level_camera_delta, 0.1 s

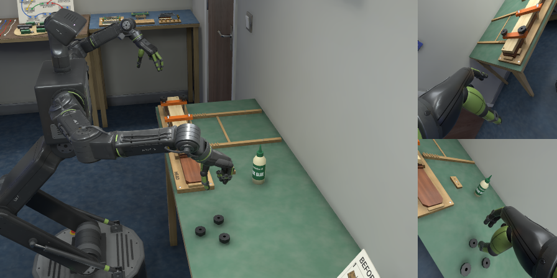R 18 778 1131, 0 100 1, 80 0 60, 44, tips 15 17 124, 24 76 125, 7 76 125, -10 40 66, -22 39 60. L -294 764 2106, 1 100 0, -93 0 37, 96, tips 15 12 123, 24 -104 125, 6 -107 125, -10 -40 66, -21 -39 60. Base. Camera 916, 0 48 87, 100 0 0

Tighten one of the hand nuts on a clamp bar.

R510541477499504500501t501500500r500500500l500500500 L500500500t500500501i500499500m500500500r500500500l500500500 B500500500
